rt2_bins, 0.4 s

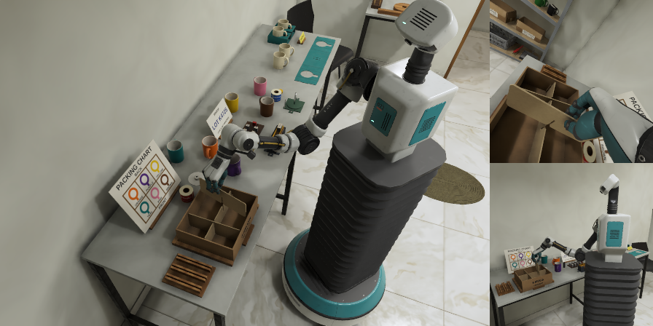R 578 -227 171, 8 5 -100, 92 39 9, 0, tips 15 40 124, 24 52 126, 5 53 125, -10 43 56, -22 42 51. Base. Camera 907 563 1227, -34 -60 -73, -88 48 1

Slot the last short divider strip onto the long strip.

0 128 128 120 128 128 128 255 128 128 128 128 128 128 128 128 128 128 128 128 128 128 128 128 128 128
